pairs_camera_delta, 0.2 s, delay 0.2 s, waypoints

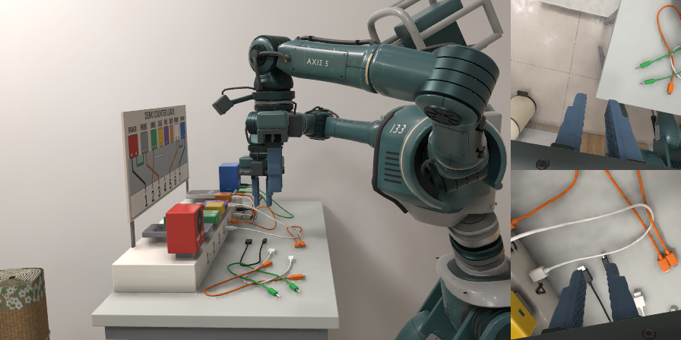R 20 84 1433, 3 99 17, 95 2 -30, 23. L 33 22 895, 3 99 14, 9 -15 99, 22. Base. Camera 392, -3 -99 -14

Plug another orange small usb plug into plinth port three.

R: position x=+0 y=+0 z=+0 rotation rx=+0.2 ry=-0.7 rz=-0.2 | L: position x=+0 y=+0 z=+0 rotation rx=-0.1 ry=-0.4 rz=+0.4 | base forward=-3 left=+25 turn_left=+0.0
